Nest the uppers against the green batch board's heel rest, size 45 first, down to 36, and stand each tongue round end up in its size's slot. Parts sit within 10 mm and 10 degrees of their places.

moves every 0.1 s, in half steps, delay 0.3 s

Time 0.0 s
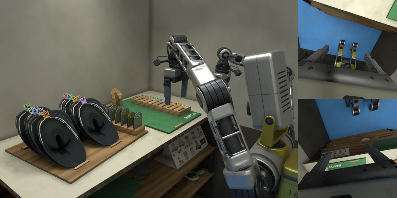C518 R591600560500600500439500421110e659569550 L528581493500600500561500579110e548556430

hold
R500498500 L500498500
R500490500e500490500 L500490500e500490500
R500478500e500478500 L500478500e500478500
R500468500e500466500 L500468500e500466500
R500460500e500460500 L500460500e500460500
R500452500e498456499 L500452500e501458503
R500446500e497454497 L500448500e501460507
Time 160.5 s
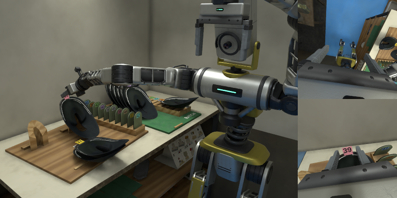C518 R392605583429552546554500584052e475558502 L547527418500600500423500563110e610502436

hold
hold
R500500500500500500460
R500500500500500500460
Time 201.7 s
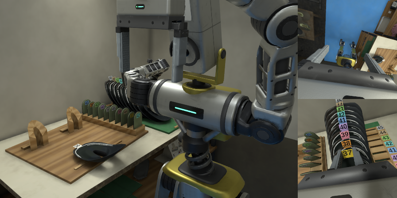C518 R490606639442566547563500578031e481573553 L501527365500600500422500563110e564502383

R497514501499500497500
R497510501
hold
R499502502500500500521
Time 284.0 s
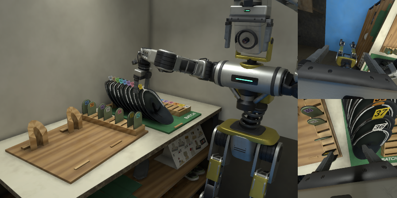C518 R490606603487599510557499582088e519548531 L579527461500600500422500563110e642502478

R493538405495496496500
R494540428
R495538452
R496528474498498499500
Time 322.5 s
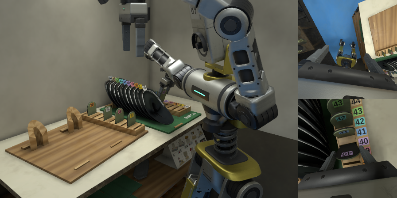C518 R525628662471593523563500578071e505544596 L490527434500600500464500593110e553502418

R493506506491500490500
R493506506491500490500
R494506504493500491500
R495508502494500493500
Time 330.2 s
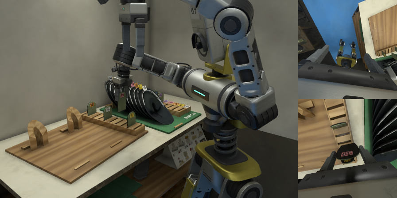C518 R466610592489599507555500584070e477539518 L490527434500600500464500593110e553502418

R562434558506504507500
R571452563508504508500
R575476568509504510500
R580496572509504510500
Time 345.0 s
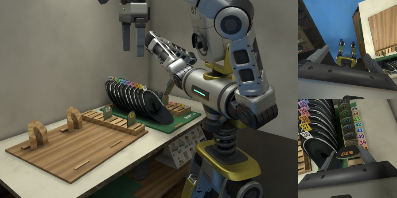C518 R539609647454581537563500578069e506534591 L490527435500600500464500593110e553502418

R506540501e510516511
R503526499e508512508
hold
R500502500
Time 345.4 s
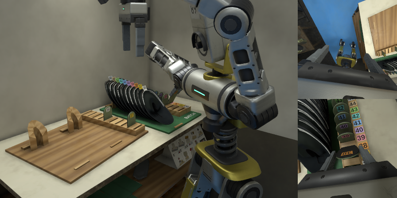C518 R543624648453580537563501578069e510547600 L490527435500600500464500593110e553502418

hold
R500500500502500501500
hold
hold
hold
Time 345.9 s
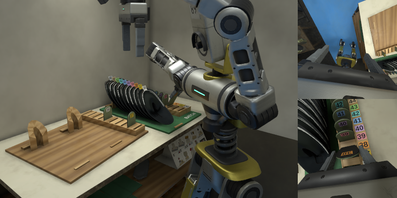C518 R543626648453580537563500578069e510549601 L490527435500600500464500593110e553502418

R500502500
R501506498
R503508499
R505508498
R506508496
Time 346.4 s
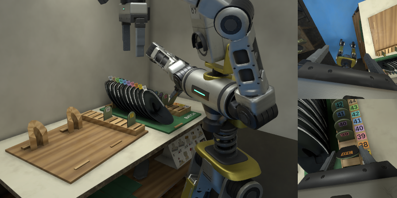C518 R543627648453580538563500578069e511549601 L490527435500600500464500593110e553502418

R502506496497502497500
R497502501494502493500
R494500504491500490500
R493502506490500489500
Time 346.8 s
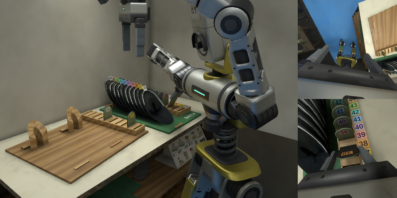C518 R544629647453580538563500578069e511550602 L490527435500600500464500593110e553502418

R493502506490500489500
R494502504491500490500
R494502504491500490500
R494502504491500490500
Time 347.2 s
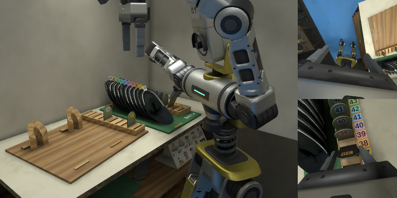C518 R542629649459585533563500577069e509548600 L490527435500600500464500593110e553502418

R493502506491500490500
R496504505493500491500
R496504505493500491500
R496504505493500491500
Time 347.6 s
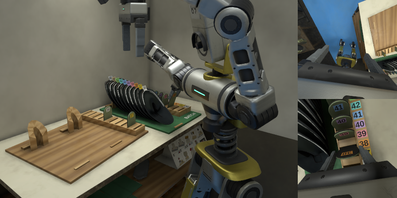C518 R541629650466590528563500577069e507546598 L490527435500600500464500593110e553502418

R493506506491500490500
R496508505492500492500
R495508502494500493500
R495508502494500493500
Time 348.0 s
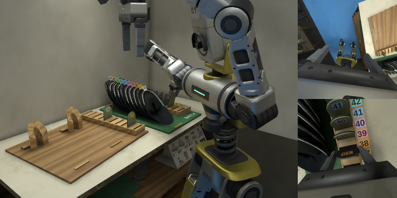C518 R540629650472593523563500577069e506545597 L490527434500600500464500593110e553502418

R496510505494500493500
R498512504495500496500
R498510504497500497500
R495508502498500495500
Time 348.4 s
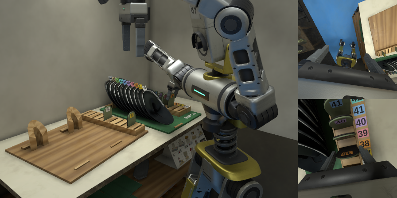C518 R539631651478596519563500577069e505546597 L490527435500600500464500593110e553502418

R495510502496500494500
R497510503495500496500
R499510502497500497500
hold
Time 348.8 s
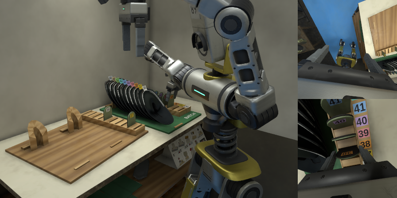C518 R538634652482597515563500577069e504547597 L490527435500600500464500593110e553502418

hold
R500500500500500500510
R499500502500500500509
hold
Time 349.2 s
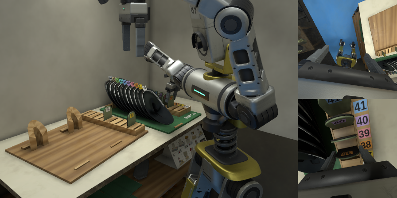C518 R538635652484598514563500577069e504548597 L490527435500600500464500593110e553502418

R500486500
R499462497
R490440487498500499500
R479426473
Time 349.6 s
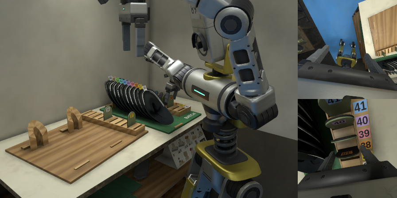C518 R537635653484598514563500577078e504548597 L490527435500600500464500593110e553502418

R462440451498498499500
R443468430499496497500
R432488416497496497500
R429496412497496497506e450470415
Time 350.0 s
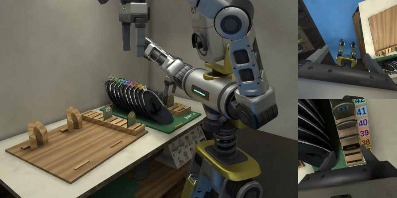C518 R534622649484598513563500577078e501542592 L490527435500600500464500593110e553502418

R432500411496496498500e453478412
R431500413496496498500e459480408
R431498413497496497500
R431498413497496497500
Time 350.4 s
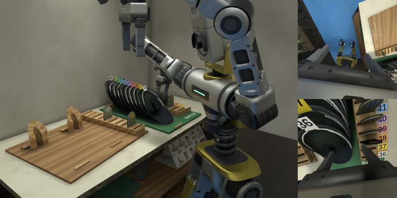C518 R522619633486598512561499579084e490533575 L490527435500600500464500593110e553502418

R431500413496496498500
R431500413496496498500
R431498413496496498500
R431498413497496497500
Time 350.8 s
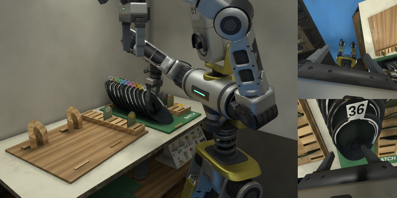C518 R507619614488599510559499581084e482530554 L490527435500600500464500593110e553502418

R434500412497496497500
R435502413496496498500
R445508426496498498500
R459518443496498498500
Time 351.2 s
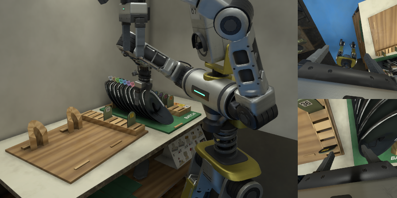C518 R491619593490599508556499583084e480530530 L490527435500600500464500593110e553502418

R475522463
R487518479
R495512491
hold
